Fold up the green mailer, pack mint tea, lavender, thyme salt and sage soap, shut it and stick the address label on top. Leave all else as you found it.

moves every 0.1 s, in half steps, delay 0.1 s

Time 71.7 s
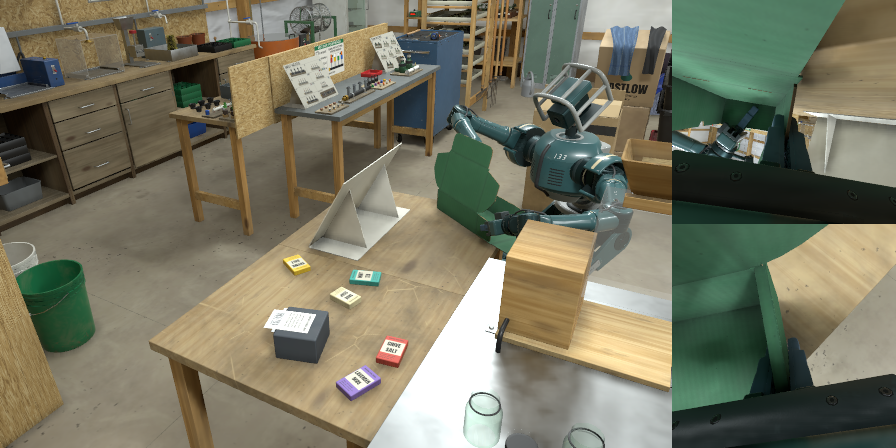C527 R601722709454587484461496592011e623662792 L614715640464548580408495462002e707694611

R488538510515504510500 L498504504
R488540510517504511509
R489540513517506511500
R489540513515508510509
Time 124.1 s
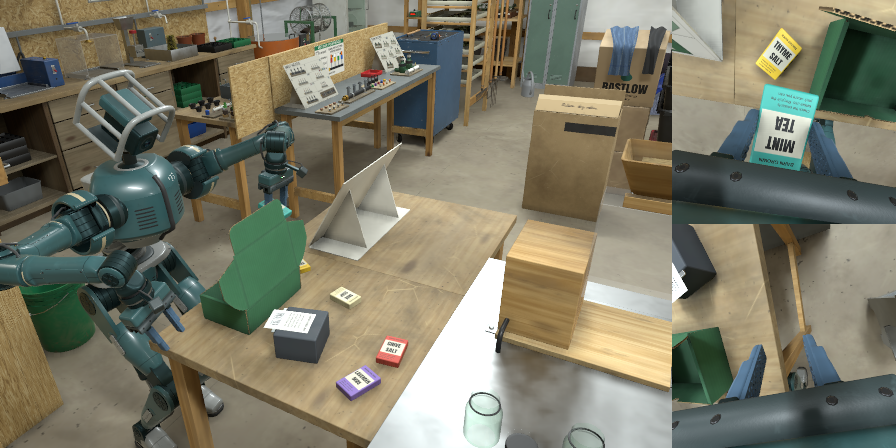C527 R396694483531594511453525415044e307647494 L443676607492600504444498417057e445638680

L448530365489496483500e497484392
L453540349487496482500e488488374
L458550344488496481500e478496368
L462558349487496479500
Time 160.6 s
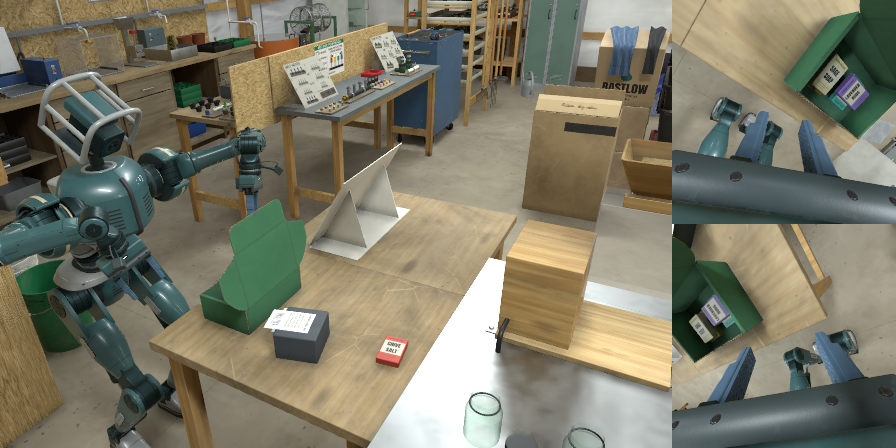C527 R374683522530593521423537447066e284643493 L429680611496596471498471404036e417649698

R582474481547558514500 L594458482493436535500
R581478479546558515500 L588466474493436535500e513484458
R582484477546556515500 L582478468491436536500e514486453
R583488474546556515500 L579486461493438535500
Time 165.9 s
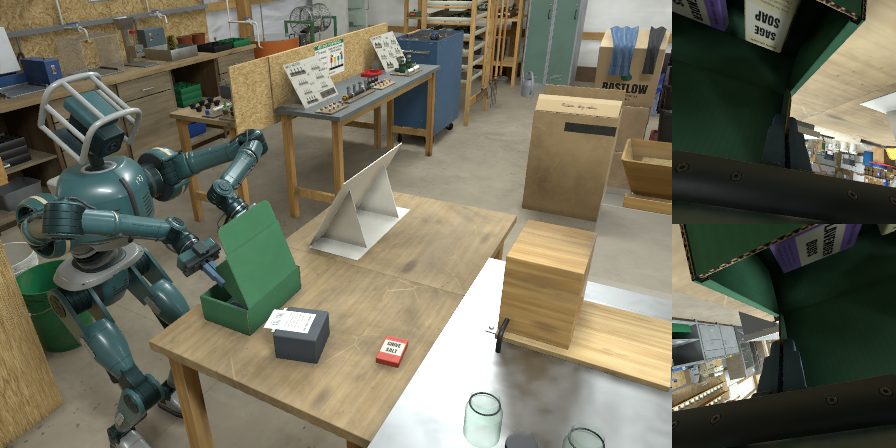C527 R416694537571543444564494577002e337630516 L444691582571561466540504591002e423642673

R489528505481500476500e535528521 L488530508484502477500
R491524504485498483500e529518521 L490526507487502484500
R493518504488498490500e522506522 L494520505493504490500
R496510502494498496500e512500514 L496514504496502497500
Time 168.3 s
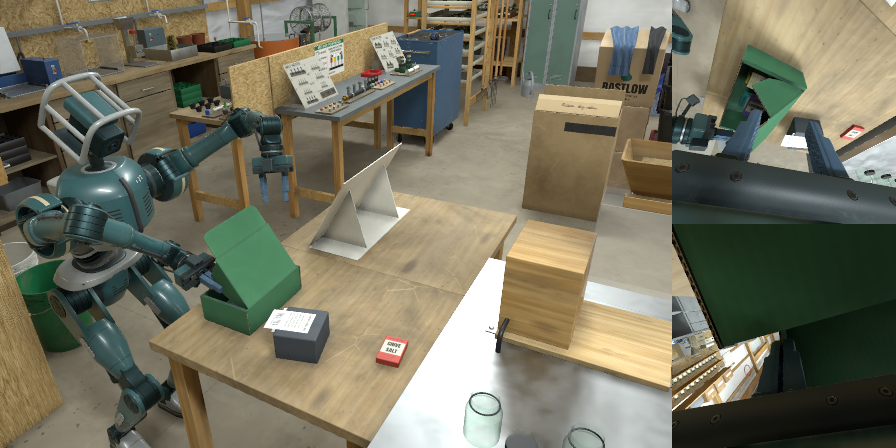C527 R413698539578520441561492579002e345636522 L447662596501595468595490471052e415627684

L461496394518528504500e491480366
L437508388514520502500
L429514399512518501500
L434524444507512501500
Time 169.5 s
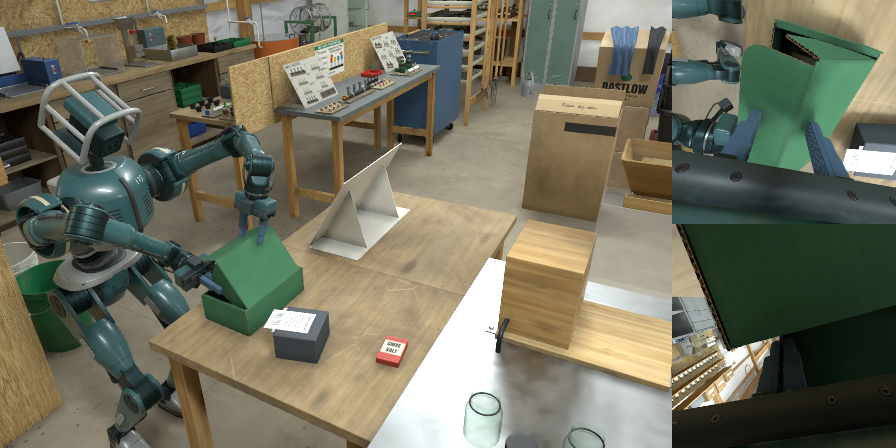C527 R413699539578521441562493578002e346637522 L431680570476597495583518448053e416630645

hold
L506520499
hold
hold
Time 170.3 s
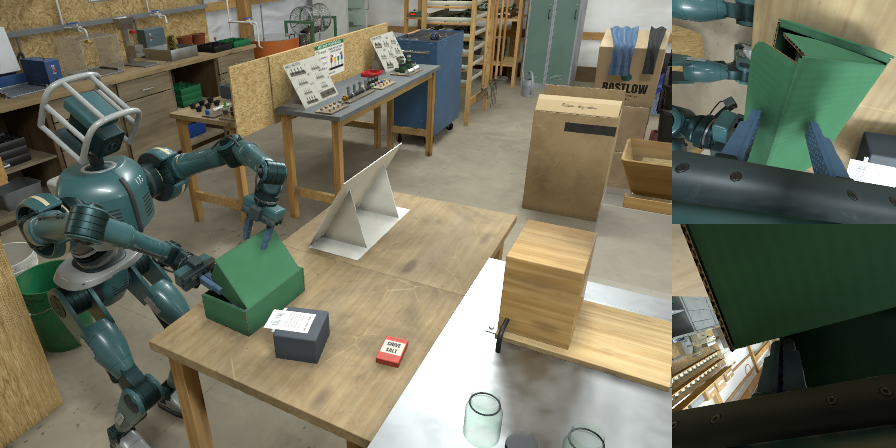C527 R413699539577521440562493578002e346637522 L433681569468595499581527449053e414635635

R478492518 L512516492499504498500
R445488538 L513514491499506498500
R419484543502496504500e496484504 L512510492499506498500
R414482494504482516500e436452461
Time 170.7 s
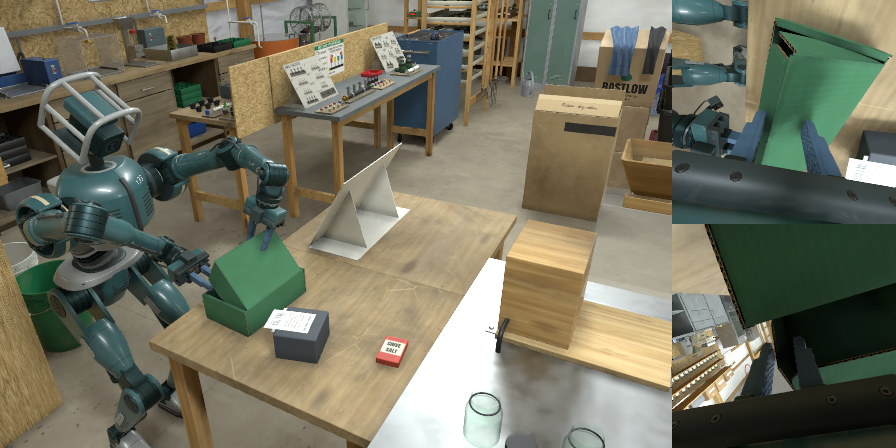C527 R403696545578522442561493579024e345635523 L435682568469595501579526445042e413636632

R425486435504468530500e355426411 L504510500499500498500
R440490411505460538500e301426401
R456490426507456541500e284452420
R471490443508460538500e304486444 L499516503494498492500
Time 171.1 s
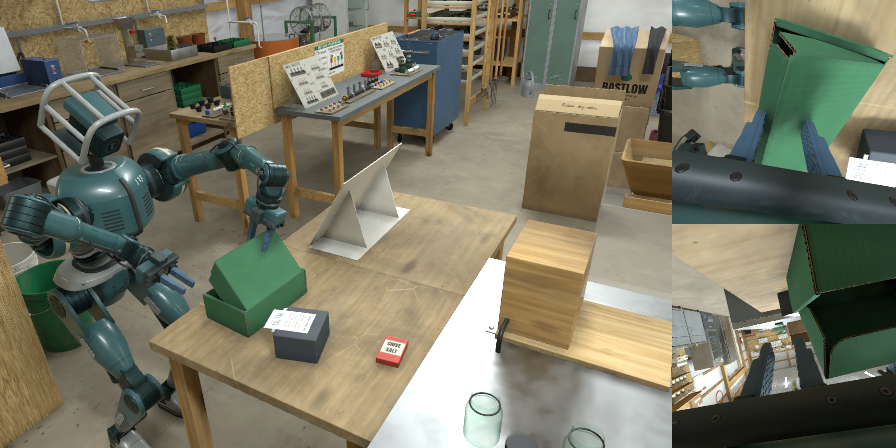C527 R391693533583539461542501591024e321623509 L435683568469595500579526445042e413636632

R478490455508464534500e341516463 L492524506488498481500
R484492463508466530500e377532474 L488528513484498477500
R491490469506468526500e417526486 L490526512485500479500
R498490474505470524500e453514496 L492526511486500480500
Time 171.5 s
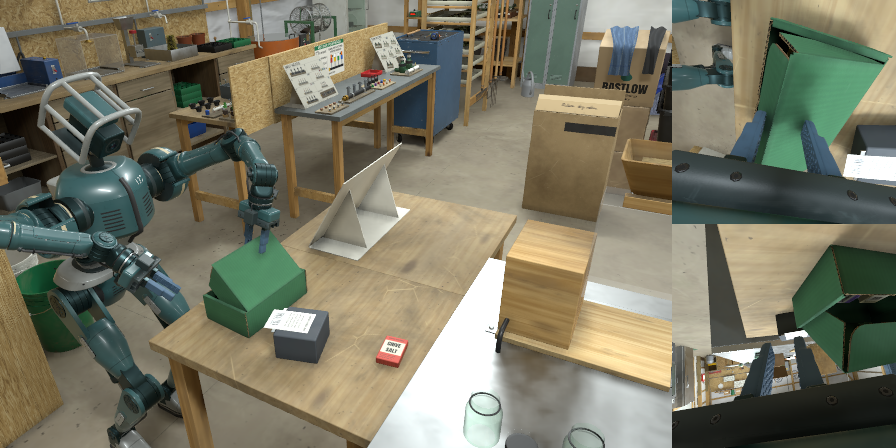C527 R387691524579560485517502598024e287625500 L432686569481598492582511443042e416632642

R503488479504472525500e476502501 L492524511486500480500
R504490485503478519500e490496503 L492530511485498479500
R502496495503488510500 L490536512481498471500
L490542512479498468500
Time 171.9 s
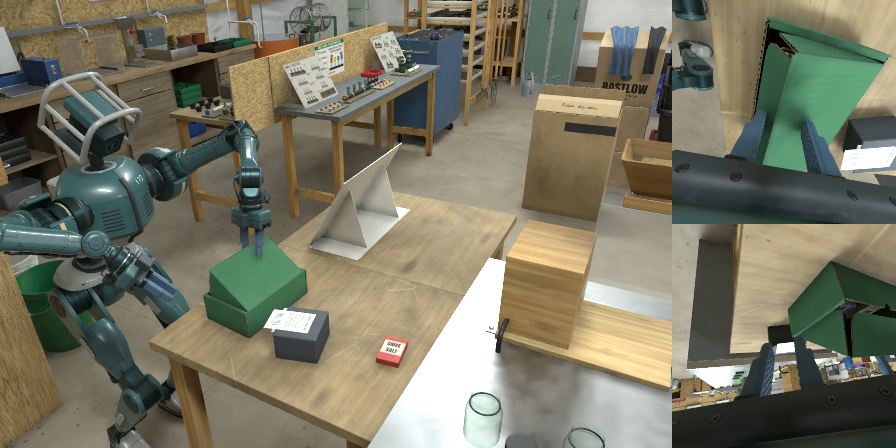C527 R387689520571570500500501600024e280626500 L430691571497598481582492443042e417629654

R500502500 L490542512479500466500
L493534508483500475500
L496520504492500488500
hold
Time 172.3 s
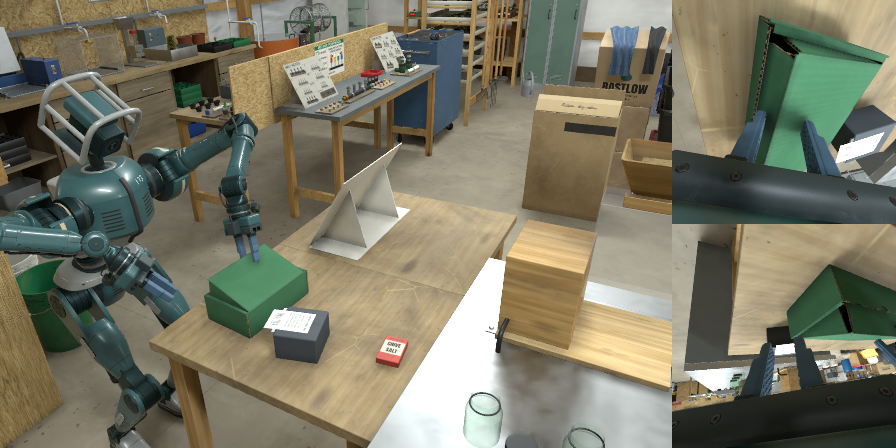C527 R387689520570571500499500600024e280626500 L428698573517593467578467446041e417626663

hold
hold
L506510504502504504540
L508518507506508508540
L500524513513506516540
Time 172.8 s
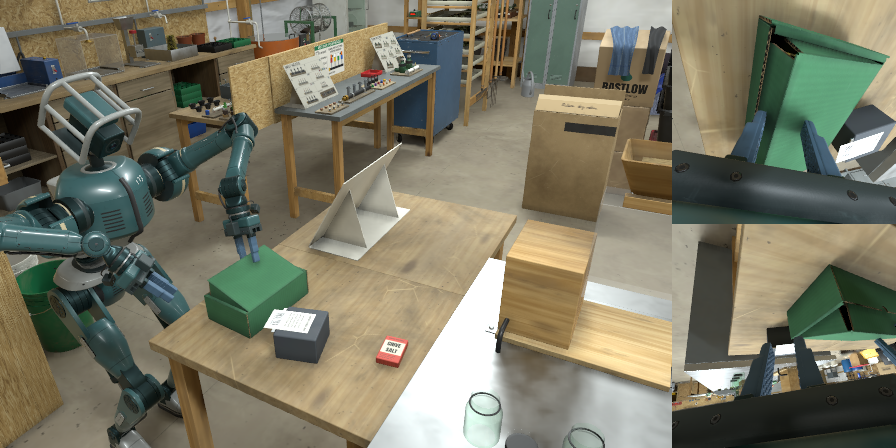C527 R387689520570571500499500600024e280626500 L428699573515593468577468445046e418627663

L487522515518502522534
L486520512521500528500
L492518506521500528500
L496518502518500527500
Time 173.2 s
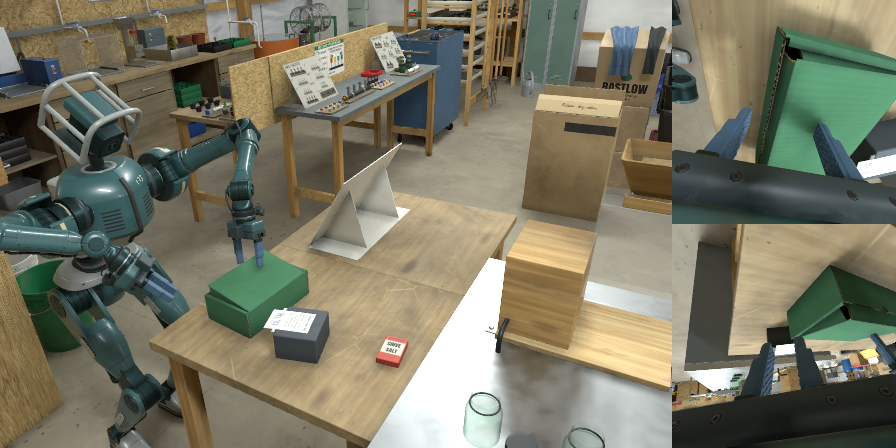C527 R387689520570571500499500600024e280626500 L426703576502597477579484441077e419631661

L498518501515502521500
L497516499510502515500
L499512498506500508500
hold
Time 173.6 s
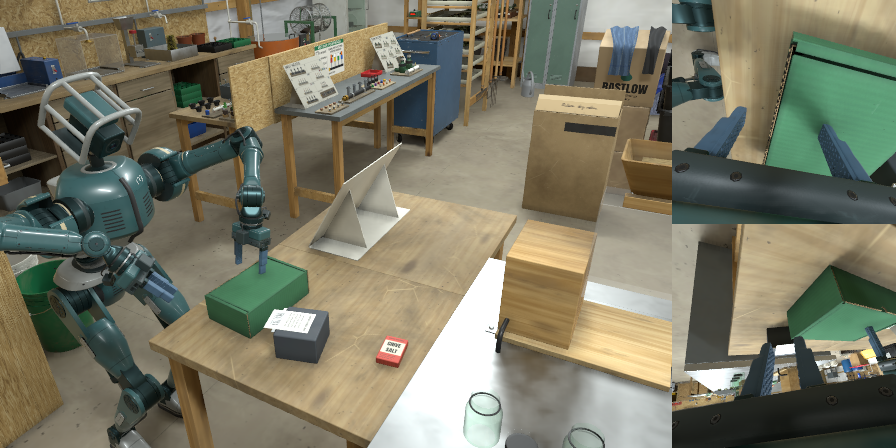C527 R387689520570571500499500600024e280626500 L426706576488598488580503440084e420635655

hold
L498508501
hold
hold
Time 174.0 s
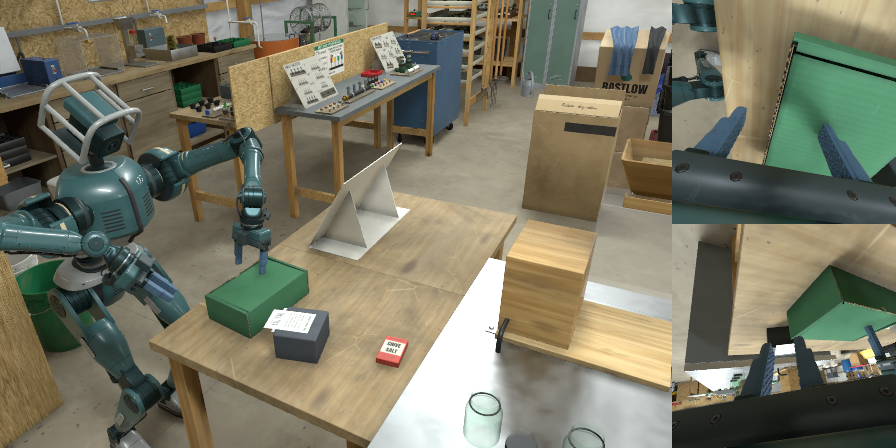C527 R387689520570571500499500600024e280626500 L426706576487599488580503441084e420635655

R530504494526506498506e514530484 L498490501502502504460
R558508487551514495500e530562470 L499472498500502504460
R572512479564520495500e538578465 L505458493496500504460
R572510482566520494500e539580471 L515452490489500505460
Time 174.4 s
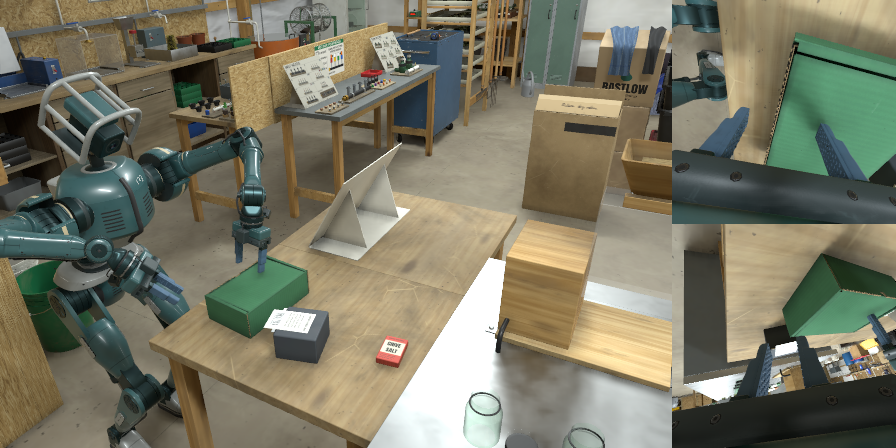C527 R393690519571569509504483599030e283632497 L426704576486598489580504440073e420635655

R573508481566520494500e543574479 L534454483485500505460
R574508479566520494500e547566486 L551456472483500506464
R574506479566520494500 L569456463483500506500
R572506479566520494500 L577458462485500505500
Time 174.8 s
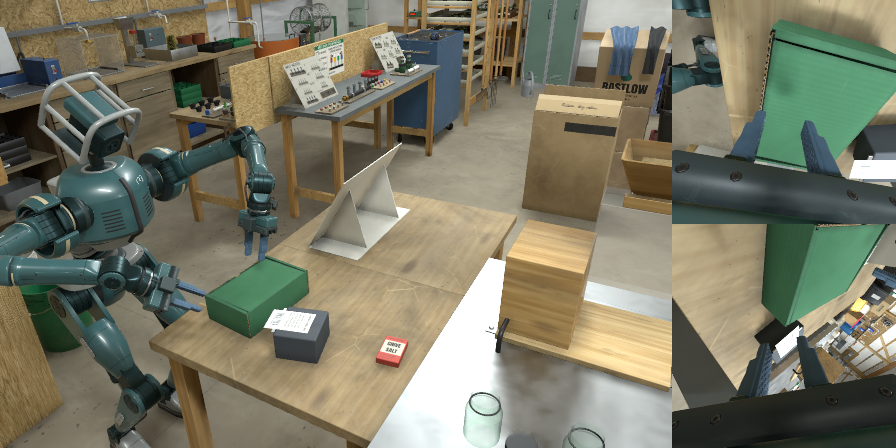C527 R407692515576558528516441579030e292646492 L432694572483596479580502440037e420635656

R572506479566520494500 L554474473491500504500
R573506477566520494500
R573504477566522494500 L502500499
R567504478562520494500 L501500502499500498500
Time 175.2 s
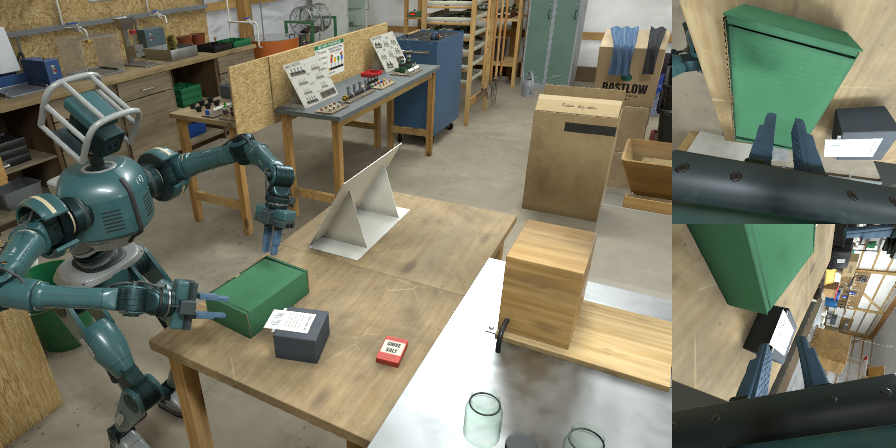C527 R423693511583539540522411540030e303661492 L443689567479594473580501440019e420638649

R542504486538512496500
R515502495514506497500
R502496499
hold
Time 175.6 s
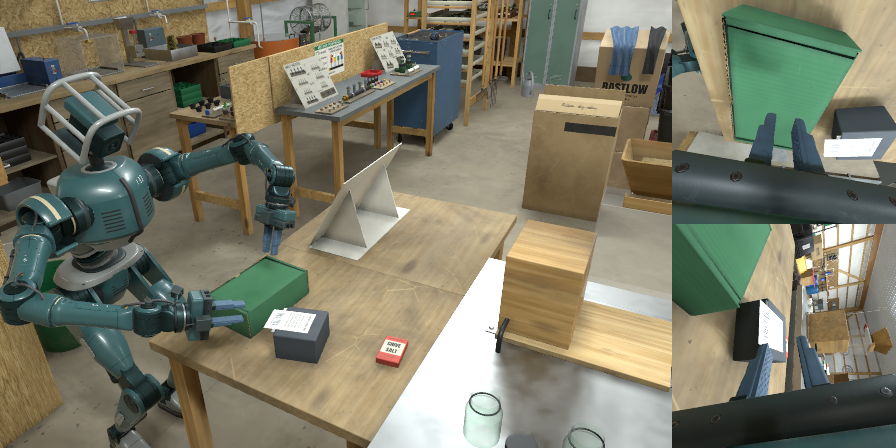C527 R432694507588525541522403511030e310670494 L443689567480594473580500440019e420638649

R500502500500500500500
hold
R500500500 L502500499
hold
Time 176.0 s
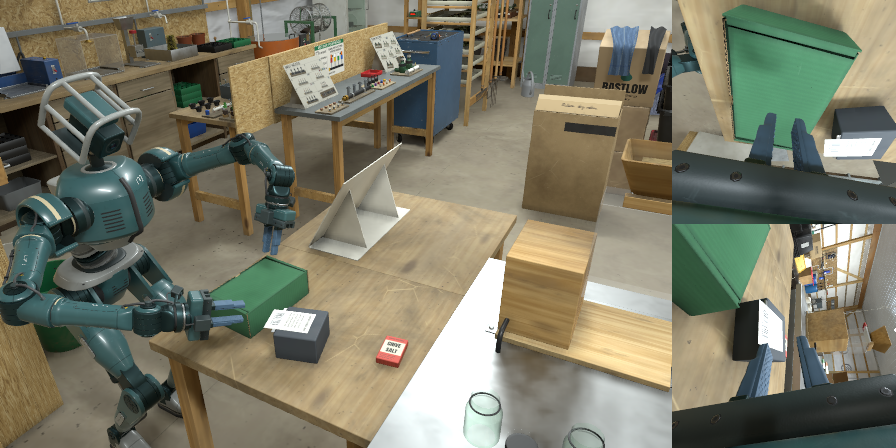C527 R432694507588525541522403511030e310671494 L443689567480594473580500440019e420638649

hold
hold
R514538506
R529572513
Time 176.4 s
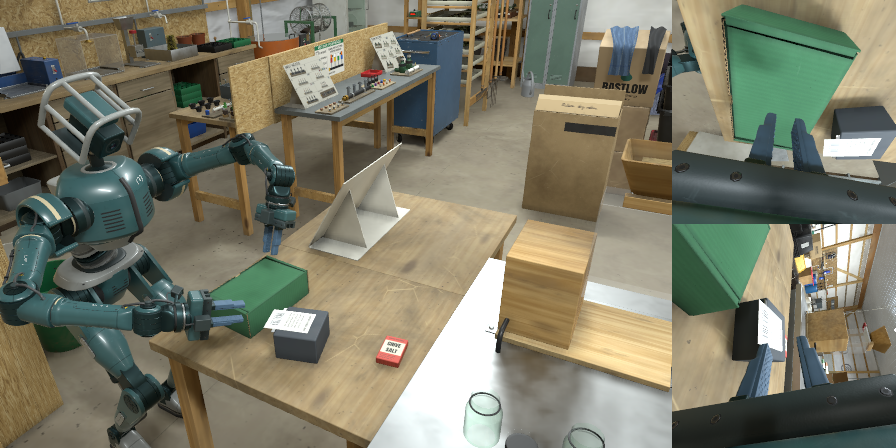C527 R433696508588525541522403511030e311672495 L443689567480594473580500440019e420638649

R542574521
R550544524
R551524526
R544518521
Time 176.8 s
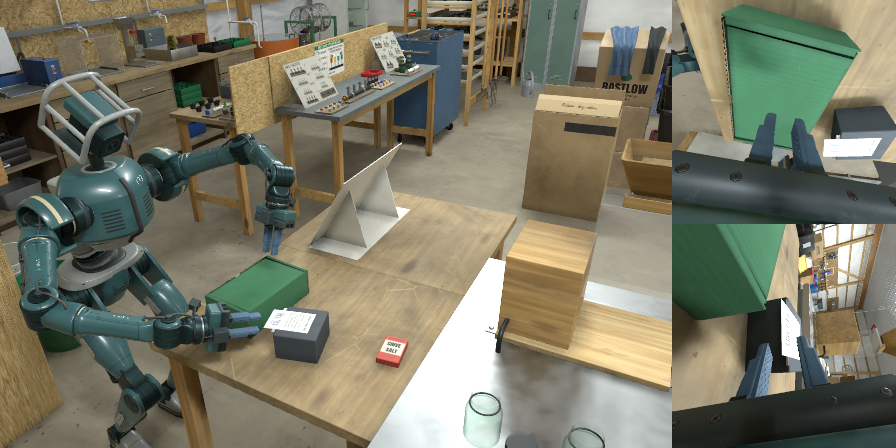C527 R441707512588524541522403511030e319679499 L443689567480594473580500440019e420638649

R526510512
R509502504
hold
hold
R500500500500500500470
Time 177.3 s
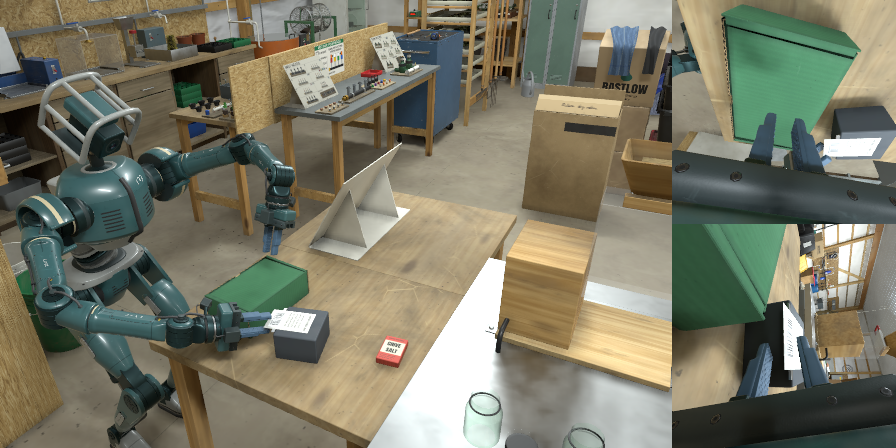C527 R446708514588525541522403511030e325680502 L443689567480594473580500440019e420638649

hold
hold
hold
hold
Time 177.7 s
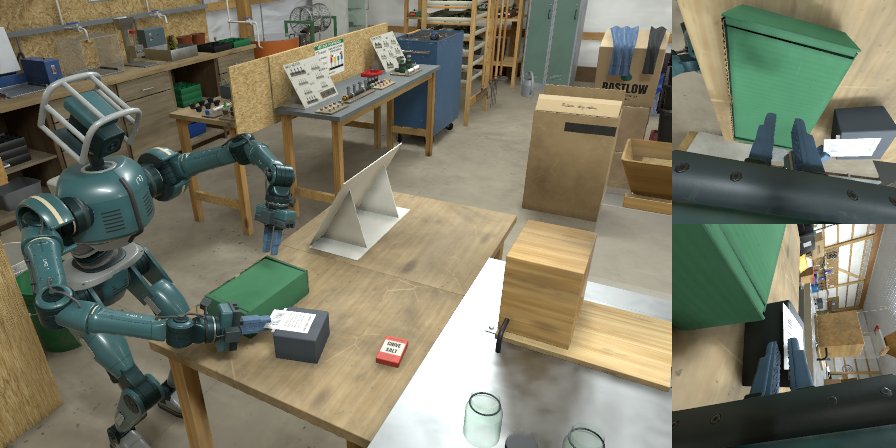C527 R446708514588525541522403511007e325680502 L443689567480594473580500440019e420638649

hold
hold
hold
R500508500499500507500
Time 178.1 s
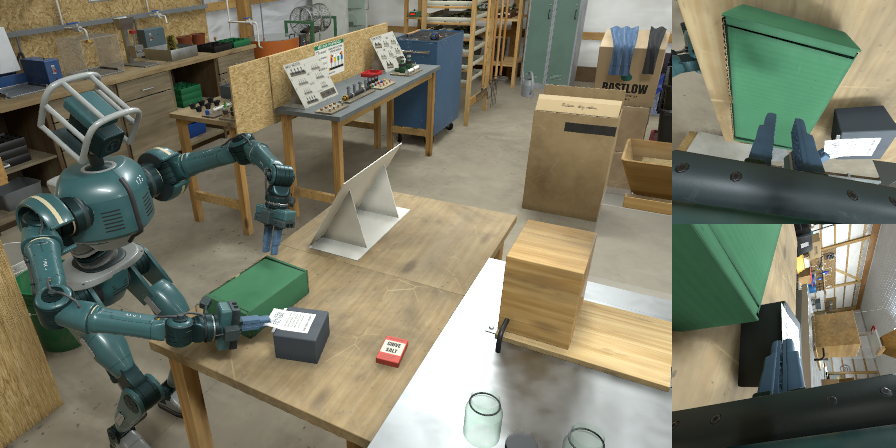C527 R446707514588523541521403510001e325680502 L443689567480594473580500440019e420638649

R503496501504498521500
R503478501508498534500 L502500499
R504458500508500538500
R507438501506500535500
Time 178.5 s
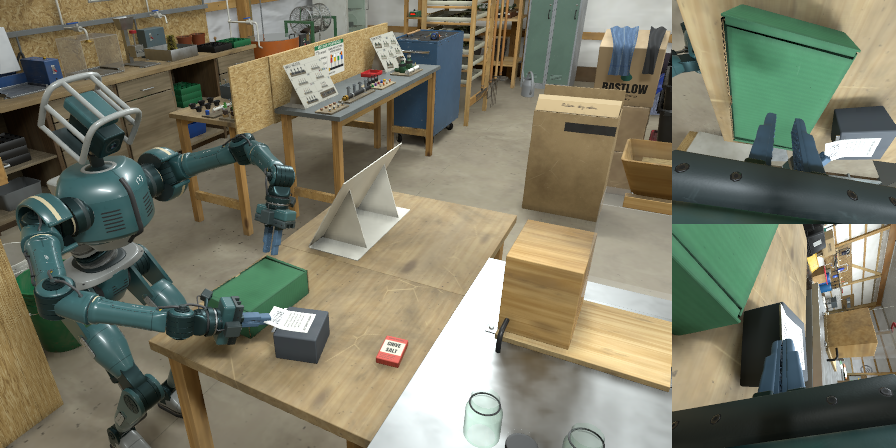C527 R446703514583537543538408506000e328669502 L443689567480594473580500440019e420638649

R503420501503500519500
R498414501499500503500
R495444498
R498478501
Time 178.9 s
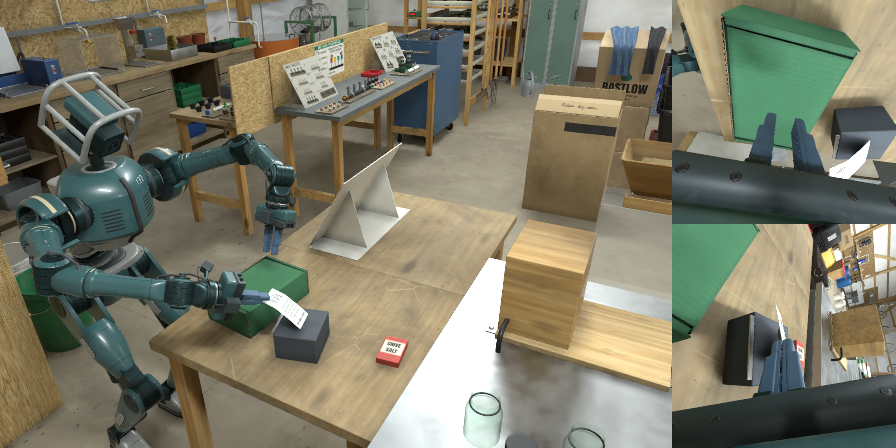C527 R446689514580542543545411505000e329658502 L443689567480594473580500440019e420638649

hold
R503498501
R500498500
R497498504499502498500
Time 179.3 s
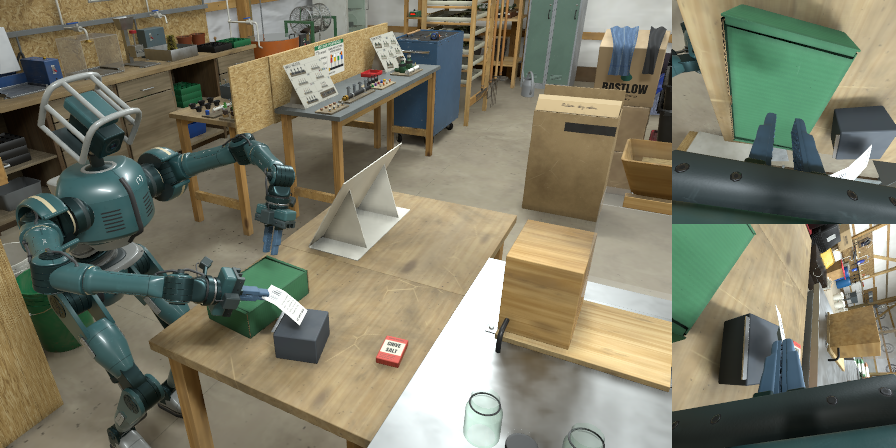C527 R446687514580542543545411505000e329657502 L443689567480594473580500440019e420638649

R481496530500508496500e467480483
R465490560503516492500e445458476
R453488580504520489500
R448490589503522487500
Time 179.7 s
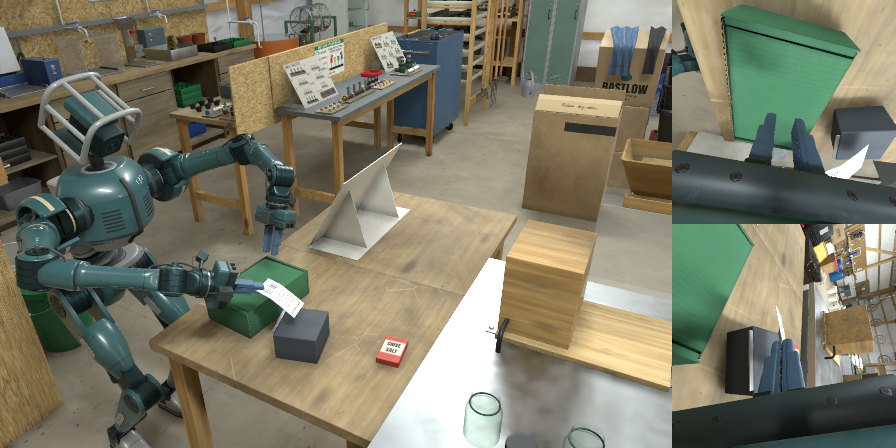C527 R442686522584538537541409501000e323652499 L443689567480594473580500440019e420638649

R446496594504522487500
R443500596504522487500
R440508599504522487500
R438516600504522489500e523478520
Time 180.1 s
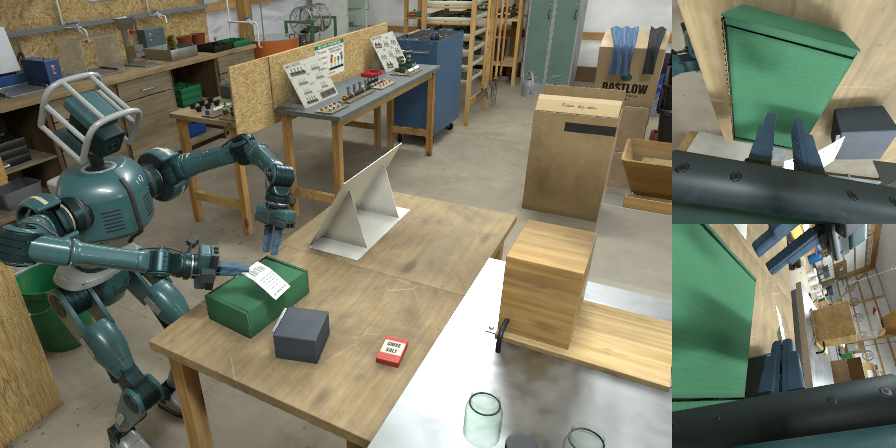C527 R430685541593529524532405492000e318637501 L443689567480594473580500440019e420638649

R444524589502522490500e533518508
R455530567502522490500e545534509 L499500498
R474534542502516490500e547536513 L487504466
R491540518502508495500e527546500 L469512415
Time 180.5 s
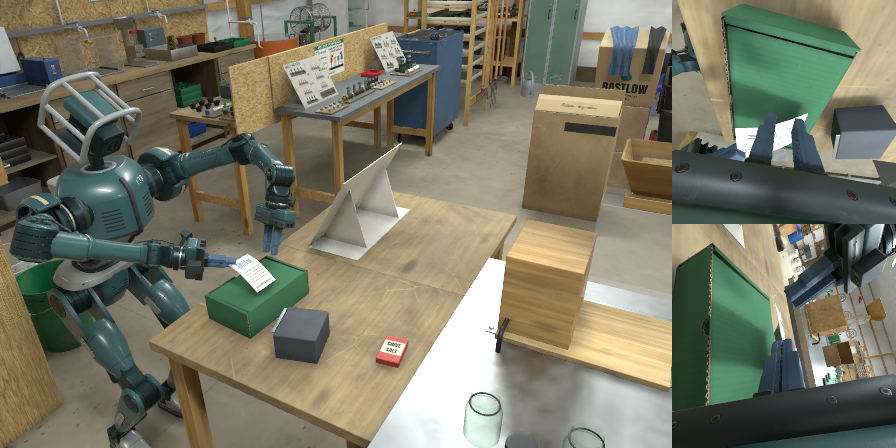C527 R419690558597522509523404486000e324637504 L443689566480594473580500440019e420638649

R498552501e513564489 L462526401
R500562496e506570486 L472540431
R500548500e505550493 L490556471
R501524502e504522498 L498570492
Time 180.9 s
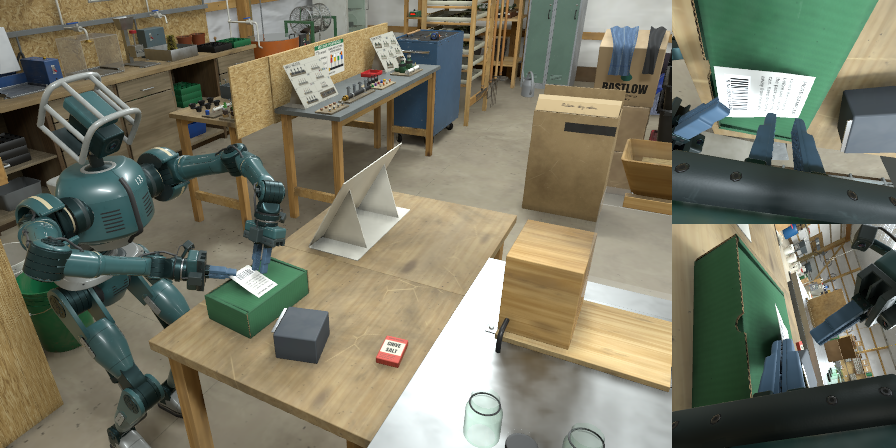C527 R419701559598521507521403485000e328648503 L437695550480594473580500440019e416642634

Re504504503 L499564498
L500546500
R500500500 L500524500
L501514502
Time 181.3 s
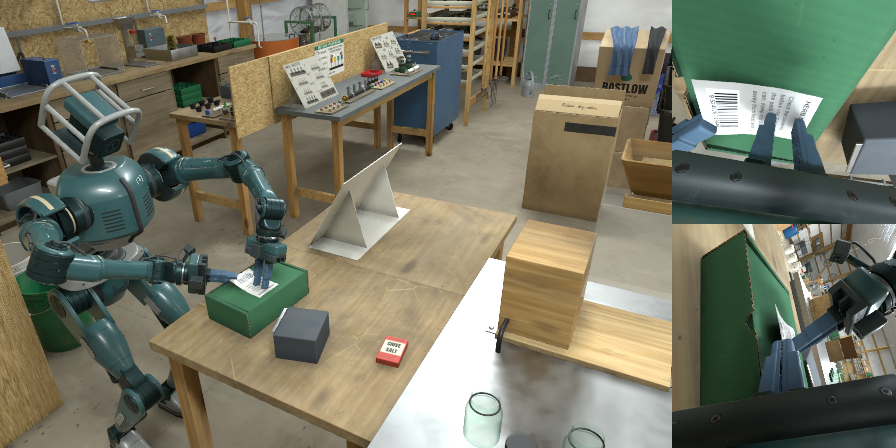C527 R419702559598520507521403485000e329651503 L437705550480594472580499440020e417647634

hold
hold
R500498500500500500514
hold
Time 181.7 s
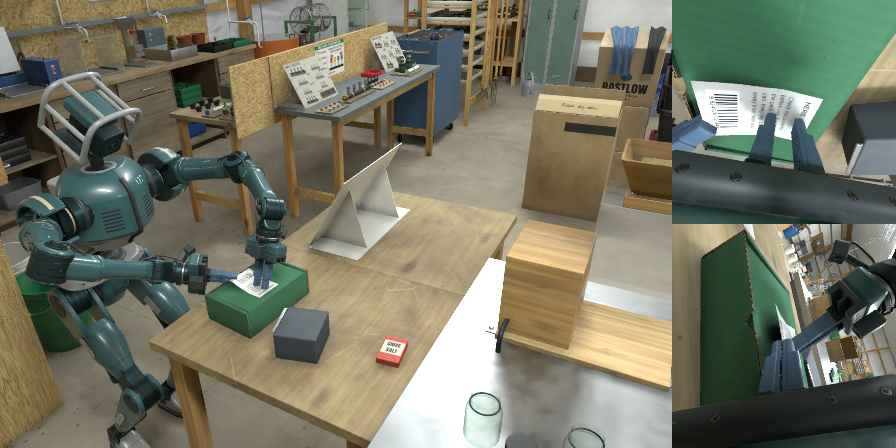C527 R419703559598521508522403485001e329651503 L436705550480594472580500440020e417647634

hold
hold
R499502498
R489496496
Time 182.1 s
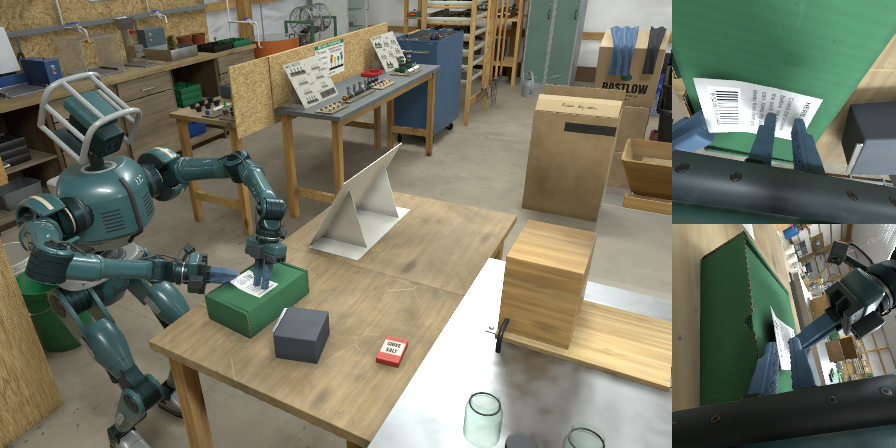C527 R419702559598520508521403485014e329651503 L436706550480594472580499440019e417647634

R476490496
R458488496
R443486493e447512470
R429480470e412516459
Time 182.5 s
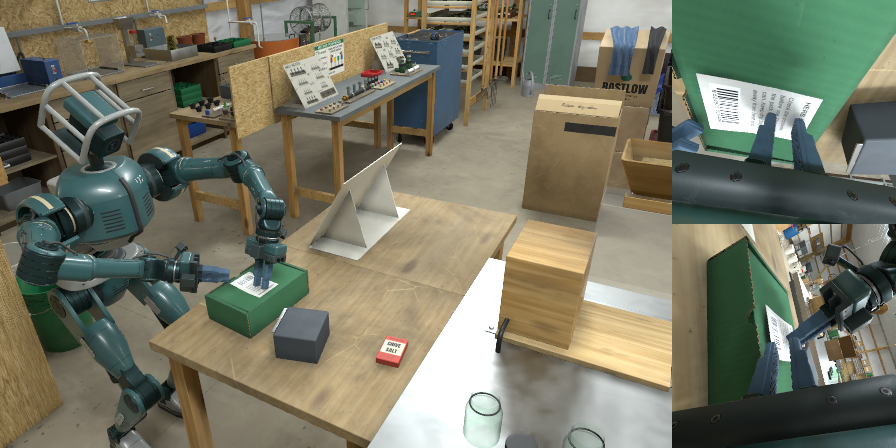C527 R412700559598521508522403485014e325650501 L436706550480594472580499440019e417647634

R426472445e377516454 L499508503
R432468431e360510462 L486492512
R442466428e355512474 L470478524
R446464428e359510490 L450476538e511454557
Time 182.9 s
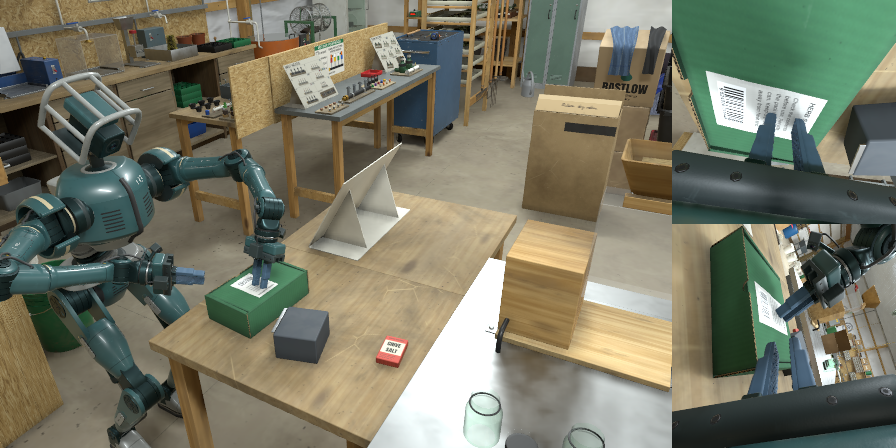C527 R397694548598521507521403485014e302653492 L435705551480594473580499439019e418647635

R451468433e369514501 L440492546
R470482459 L453518535
R490494485 L476532519
L494526505
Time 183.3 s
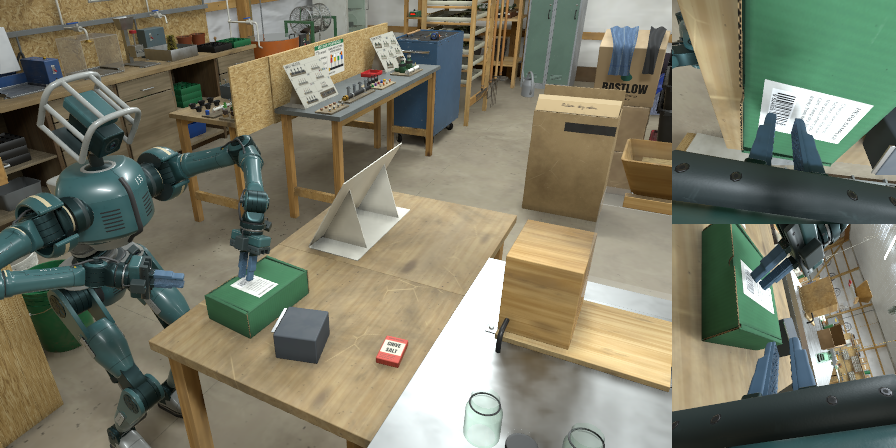C527 R389689537598520508521403485014e277655492 L425705559480594472580499440019e420639646

L499510503
hold
hold
hold
hold
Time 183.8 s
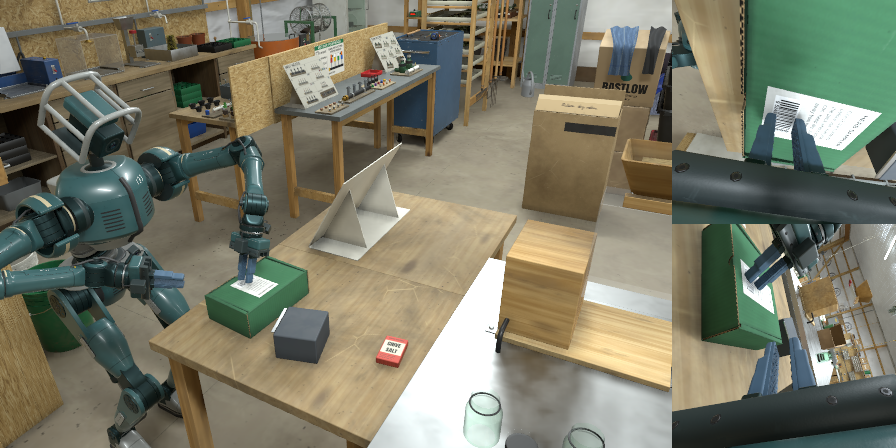C527 R389689537598520508521403485014e277655492 L424706559480594472580499440020e420640647

R502502499
hold
R502500499
R502500499
hold
R502500499500500500540 L500508500503500501540
R497496495500500500540 L501486502503500501540
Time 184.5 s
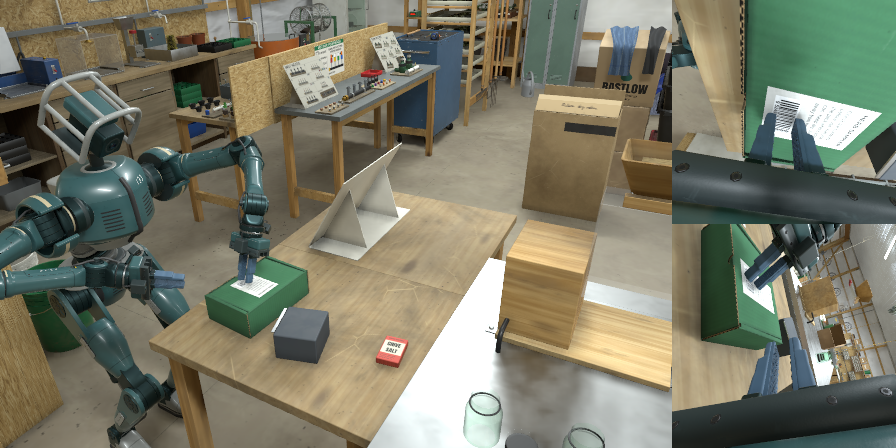C527 R390689537598520508521403485014e278655491 L424706559480594472580498440020e420640647

R491492487500500500540 L501450502503500501540
R483488479500500500540 L502420508500500500540
R482486478500500500540 L504416521500500500540
R483486479500500500534e460510509 L512428546501500502533
